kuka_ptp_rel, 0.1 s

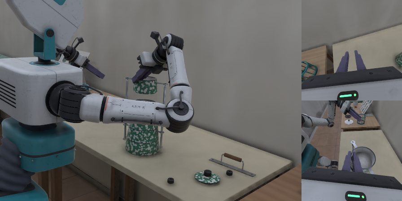R joints 81 42 -44 101 -66 86 -14, 439 -62 313, 3 76 -64, 98 -14 -12, 7. L joints 38 48 4 126 -125 97 19, 528 326 257, 81 -14 -57, -18 -98 -1, 24. Torso joints 242. Base. Camera -464 -1113 588, 66 70 -25, 74 -67 6

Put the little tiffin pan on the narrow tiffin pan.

R: PTP_REL {A1 -0.74, A2 0.23, A3 -0.14, A4 0.61, A5 -0.33, A6 -0.55, A7 -0.18}
R: GRIP(0.3)
